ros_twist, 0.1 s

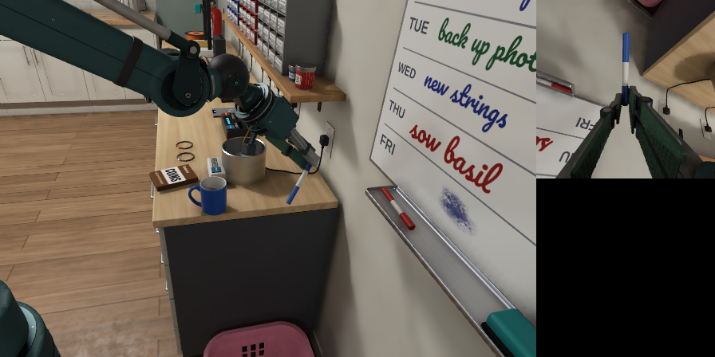R 685 -379 259, 60 -36 -72, 32 93 -20, 15. Camera -29 -674 676, 73 42 -54, 52 -85 5

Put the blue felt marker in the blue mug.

twist: {linear: {x: -0.017, y: 0.241, z: -0.027}, angular: {x: 0.02, y: -0.37, z: -0.47}}
gripper: {position: 0.000}
